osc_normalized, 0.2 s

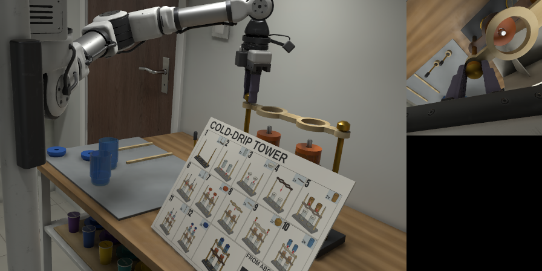R 769 -136 305, 1 0 -100, -62 -79 0, 27. Base. Camera -218 -710 548, 77 56 -30, 60 -79 8

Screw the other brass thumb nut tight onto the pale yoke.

[0.003, 0.000, 0.000, 0.001, 0.000, -0.034, 0.66, 0.000, 0.000, 0.000]
